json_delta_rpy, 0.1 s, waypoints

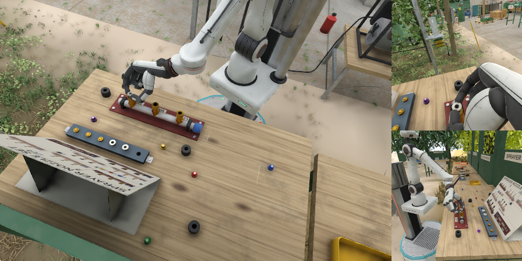R 616 -185 84, 66 -9 -74, -14 -99 0, 6, tips 25 45 154, 26 83 157, 9 63 94, -14 59 84, -31 58 76. Camera 946 340 767, -47 -29 -83, -64 76 9

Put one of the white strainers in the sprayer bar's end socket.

{"arm": {"position": {"x": 0.0, "y": 0.0, "z": 0.1}, "rotation": {"roll": 0.0, "pitch": -0.4, "yaw": 0.2}, "grip": 0.04, "thumb": {"thumb_x": -0.1, "thumb_y": -0.1, "thumb_z": 0.1}, "middle": {"middle_x": -0.1, "middle_y": -0.5, "middle_z": 0.7}, "ring": {"ring_x": -0.3, "ring_y": 0.4, "ring_z": -0.4}, "little": {"little_x": 0.6, "little_y": -0.1, "little_z": -0.1}}}
